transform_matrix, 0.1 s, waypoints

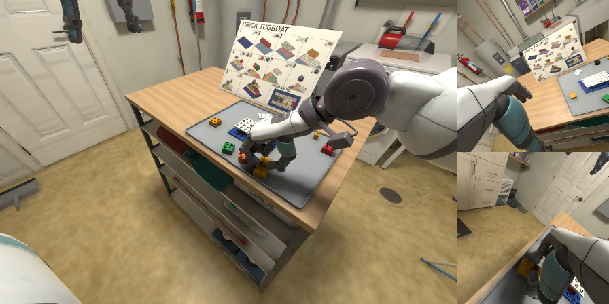R 570 105 23, 0 0 -100, -2 100 0, 6, tips 24 39 133, 26 77 135, 9 54 90. L 536 496 299, 0 0 -100, -100 0 0, 119, tips 21 14 152, 30 -130 154, 6 -130 154. Camera 253 39 362, 64 35 -69, 48 -88 0
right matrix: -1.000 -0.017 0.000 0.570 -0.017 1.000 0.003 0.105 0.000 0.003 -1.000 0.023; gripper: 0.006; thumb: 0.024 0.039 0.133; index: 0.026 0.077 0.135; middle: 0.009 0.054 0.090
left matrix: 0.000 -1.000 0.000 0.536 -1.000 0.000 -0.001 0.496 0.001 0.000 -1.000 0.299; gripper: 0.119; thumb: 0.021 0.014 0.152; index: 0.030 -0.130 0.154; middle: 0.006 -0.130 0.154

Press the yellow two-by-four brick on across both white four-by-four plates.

right matrix: -1.000 -0.021 0.002 0.569 -0.021 1.000 -0.001 0.104 -0.002 -0.001 -1.000 0.026; gripper: 0.000; thumb: 0.025 0.047 0.130; index: 0.028 0.069 0.132; middle: 0.009 0.054 0.086
